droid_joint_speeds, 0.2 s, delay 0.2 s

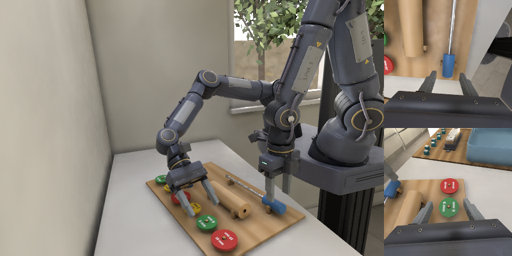R joints -8 80 23 56 9 55 81, 528 176 67, -27 71 -65, 93 36 0, 72. L joints -31 30 -35 134 -10 21 115, 316 204 78, 0 0 -100, -96 -27 0, 55. Torso joints 517. Base. Camera 669 693 438, -23 -94 -27, -97 25 -7

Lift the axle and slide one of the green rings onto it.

[0.01, 0.14, -0.02, -0.09, 0.00, -0.03, -0.07, 0.35, 0.22, 0.27, 0.13, -0.01, 0.05, -0.30, -0.07, 0.50, 0.000, 0.000, 0.000, 0.00]
